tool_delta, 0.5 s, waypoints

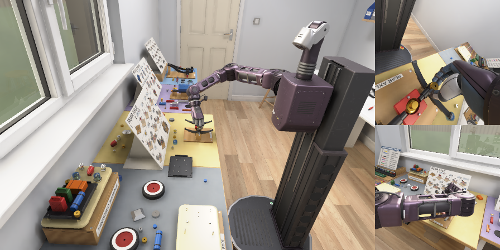R 85 642 1083, 0 100 0, 29 0 -96, 17, tips 13 24 104, 20 53 105, 5 54 105, -8 34 54, -18 33 49. Base. Camera 734, 2 50 86, 100 -3 0

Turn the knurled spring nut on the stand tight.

R500500500501500512483t501513496i499495498m499496498r500500499l500500499 B500500500
